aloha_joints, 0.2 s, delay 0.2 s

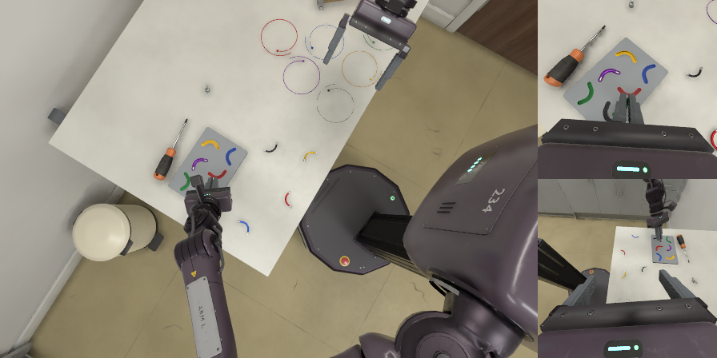R joints 62 69 -59 120 -66 29 -140, 390 -115 320, -12 73 -67, 97 23 9, 110. L joints 63 65 -100 93 -24 0 -114, 518 255 67, 39 -41 -83, -72 -69 0, 4. Torso joints 832. Camera 353 214 940, 6 -7 -100, -78 -62 0
[1.104, 1.128, -1.751, 1.631, -0.415, 0.001, -1.989, 0.03, 1.075, 1.202, -1.024, 2.093, -1.147, 0.515, -2.441, 1.00, 0.832]

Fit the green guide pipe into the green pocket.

[1.054, 1.058, -1.707, 1.538, -0.366, -0.120, -1.805, 0.00, 1.075, 1.203, -1.024, 2.094, -1.147, 0.515, -2.440, 1.00, 0.832]
